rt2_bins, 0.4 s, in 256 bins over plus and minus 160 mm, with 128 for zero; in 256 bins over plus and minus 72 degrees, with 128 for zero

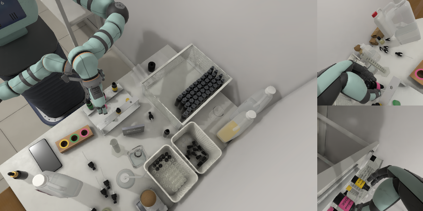R 437 163 75, 95 4 -31, -4 100 0, 54, tips 12 6 104, 20 73 105, 5 73 105. L 597 92 180, 1 0 -100, -98 22 -1, 15, tips 13 -25 104, 20 -52 105, 6 -52 105. Base. Camera 917 9 928, -23 32 -92, 66 74 9

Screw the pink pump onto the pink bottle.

0 128 128 128 128 128 128 83 128 128 128 128 128 128 128 128 128 72 159 125 128 128 154 254 128 125 127 128 128 128 127 129 128 128 128 128
